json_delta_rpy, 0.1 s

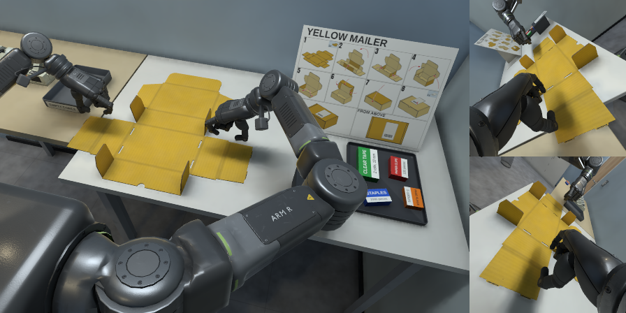R 533 -198 67, 1 8 -100, 0 100 8, 28, tips 16 18 107, 16 76 107, 6 44 74, -10 40 66, -21 39 60. L 532 192 66, 1 -8 -100, 0 100 -8, 28, tips 16 -17 107, 16 -76 108, 6 -43 74, -10 -40 66, -21 -39 60. Base. Camera -53 -335 712, 63 12 -77, 22 -97 3

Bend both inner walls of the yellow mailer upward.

{"right": {"position": {"x": -6.9, "y": -12.4, "z": -9.4}}, "left": {"position": {"x": -7.3, "y": 12.7, "z": -9.6}}}
